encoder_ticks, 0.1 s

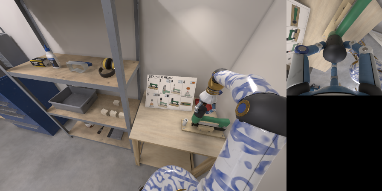R joints 14 26 12 85 -6 69 168, 554 -48 215, 0 0 -100, -98 -19 0, 51, tips 0 -32 146, 29 18 146, -30 17 146. Torso joints 461. Head 18 42. Camera 20 177 732, 71 23 -67, 31 -95 0
2207,2348,2183,3012,1985,2837,3955,51,0,-32,146,29,18,146,-30,17,146,461,2254,2526

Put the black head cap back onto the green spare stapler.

2201,2347,2173,3016,1989,2835,3993,36,0,-6,134,-8,1,126,6,-1,126,460,2254,2526
